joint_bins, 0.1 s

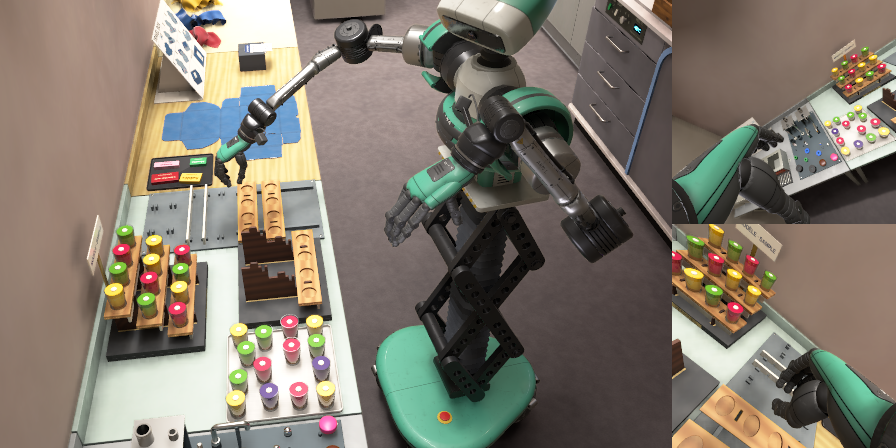R joints 83 50 -106 75 -113 36 -137, 610 -302 174, 0 4 -100, 100 -2 -1, 15, tips 15 32 124, 21 62 126, 4 62 125, -12 63 122, -28 64 109. L joints -7 84 58 102 88 -103 7, 344 488 575, 0 0 -100, -100 0 0, 96, tips 15 12 123, 21 -106 124, 4 -106 125, -13 -107 122, -28 -104 102. Torso joints 409. Base. Camera 684 1309 1297, -17 -76 -63, -97 24 -2

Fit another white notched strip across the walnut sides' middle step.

129 129 128 130 126 129 130 39 128 128 128 128 128 128 128 128 128 128 128 128 128 128 128 128 127 129 128 128 127 127 255 128 128 128 128 128 128 128 128 128 128 128 128 128 128 128 128 141 122 127
